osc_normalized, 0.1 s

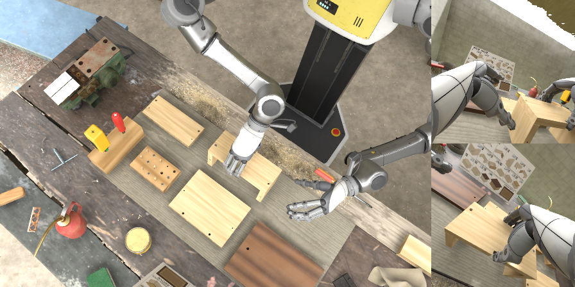R 598 15 952, 0 0 -100, 100 -1 0, 74, tips 12 9 134, 25 100 136, 7 100 135, -11 101 131. L 597 199 965, 41 -83 -38, -89 -27 -37, 103, tips 9 9 133, 25 -108 136, 7 -112 135, -11 -112 131. Base. Camera 999 182 2055, -33 -23 -92, -61 79 2

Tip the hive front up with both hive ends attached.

[0.000, 0.000, 0.000, 0.000, 0.000, 0.000, -0.15, 0.000, 0.000, 0.000, 0.000, 0.000, 0.000, 0.000, 0.000, 0.000, 0.000, 0.000, 0.000, 0.001, 0.003, -0.037, -0.031, 0.083, -0.072, -0.98, 0.000, 0.000, 0.000, 0.000, 0.000, 0.000, 0.000, 0.000, 0.000, 0.000, 0.000, 0.000, 0.000, 0.000, 0.000]
